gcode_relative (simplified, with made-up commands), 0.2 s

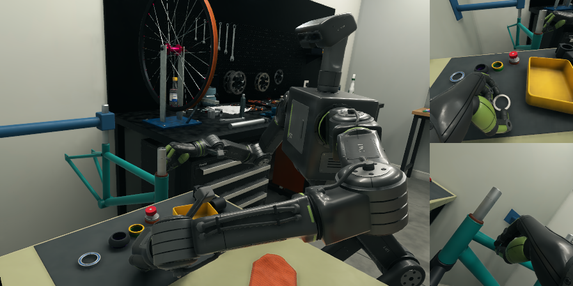R 526 -92 18, 62 35 -70, 61 33 72, 0, tips 14 41 124, 21 51 126, 4 50 125, -12 51 122, -28 53 109. L 461 372 0, -28 -45 -85, -82 57 -3, 19, tips 17 -23 107, 17 -70 107, 6 -45 63, -10 -43 56, -22 -42 51. Base. Camera 414 896 414, -6 -96 -28, -100 4 6

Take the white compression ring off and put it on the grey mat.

T2 G91 G1 X-0.4 Y0.0 Z-2.2 A0.0 B0.0 C0.0 S4.0
